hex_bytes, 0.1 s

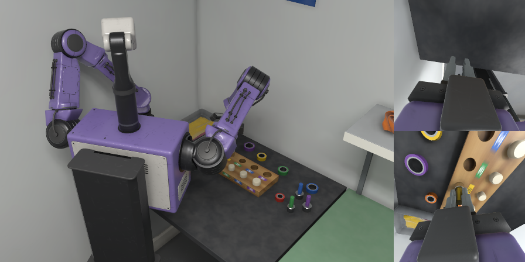R 136 1079 1429, 0 100 0, -17 0 -99, 15. L -226 991 1351, 0 100 0, 71 0 -70, 20. Base. Camera 1159, -1 57 82, 100 2 0

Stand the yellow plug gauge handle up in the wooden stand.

7FF80381C800800800E91800800800800800800C90800800800
